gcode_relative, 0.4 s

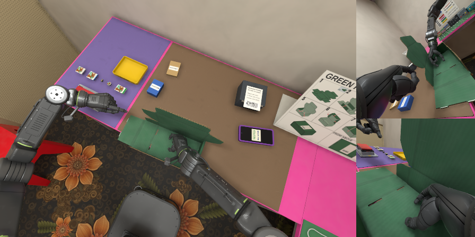R 536 28 817, -16 41 -90, 94 35 -1, 22, tips 13 16 105, 12 64 105, 5 36 62, -9 33 55, -18 33 50. L 561 286 910, 17 -40 -90, -34 83 -43, 0, tips 28 -66 80, 24 -92 102, 4 -34 54, -9 -32 50, -18 -32 46. Base. Camera 430 -40 1556, 30 10 -95, 39 -92 2

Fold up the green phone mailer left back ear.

T1 G91 G1 X0.0 Y0.0 Z0.0 A0.0 B0.0 C0.0 S19.2
T2 G91 G1 X44.9 Y-50.8 Z-29.8 A0.3 B0.3 C0.0 S0.0
